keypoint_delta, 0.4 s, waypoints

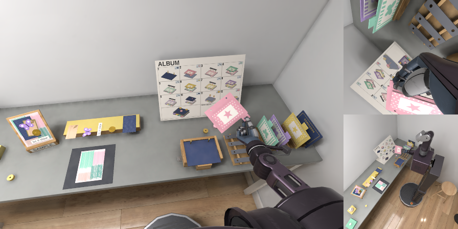R 293 547 374, -8 -31 95, 6 95 32, 0, tips 12 36 103, 19 44 105, 5 44 105, -8 35 47, -18 35 42. Base. Camera 1575, 0 81 59, 100 0 0

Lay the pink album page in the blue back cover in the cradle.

R374516376592576507591578493t506535476i495479488m498479486r500500500l500500500 B500500500
